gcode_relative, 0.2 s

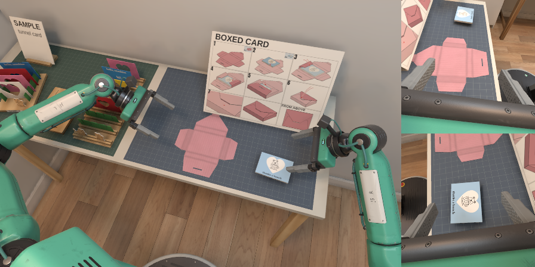R 583 -266 123, 0 71 -71, 100 0 0, 106. L 570 150 156, -6 -86 -51, -99 10 -4, 106. Base. Camera 141 -153 914, 47 20 -86, 29 -96 -6

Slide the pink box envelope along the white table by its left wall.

T1 G91 G1 X-0.4 Y-0.2 Z0.2
T2 G91 G1 X21.3 Y-10.9 Z-12.1 A6.7 B1.0 C2.2 S106.0
